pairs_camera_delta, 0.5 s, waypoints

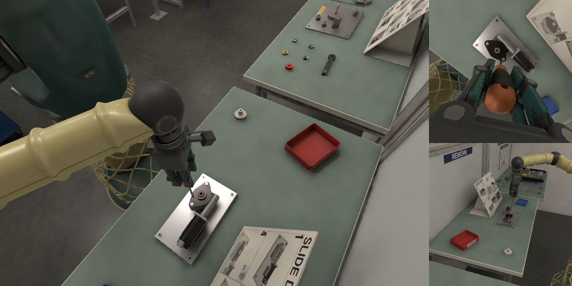R -74 73 577, 8 56 82, -12 83 -55, 30. Camera 746, -8 -56 -83

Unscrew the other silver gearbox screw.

position x=-4 y=+10 z=+3 rotation rx=+4.5 ry=+32.8 rz=+48.4 grip=-9
